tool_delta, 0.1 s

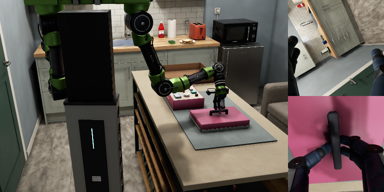R 425 743 1582, 0 100 0, -17 0 98, 9, tips 0 -14 144, 12 13 146, -12 13 146. L -580 521 1964, 14 45 88, -47 81 -34, 126, tips 0 75 145, 12 -74 147, -12 -74 147. Base. Camera 827, -1 38 93, 100 2 0

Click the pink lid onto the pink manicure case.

R509525467500499487491t500528484i500476488m500476488 L500500500500500500500 B500500500
